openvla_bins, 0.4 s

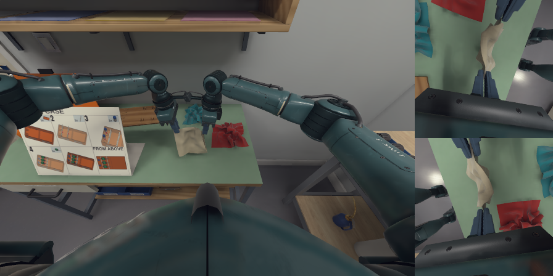R -9 -31 575, -17 66 73, 2 -74 67, 2. L -129 -37 581, 16 66 74, -2 75 -66, 5. Base. Head 0 48. Camera 576, 0 -67 -74

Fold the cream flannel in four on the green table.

124 116 143 133 128 128 0 124 116 143 133 128 128 15 128 128 128 128 128
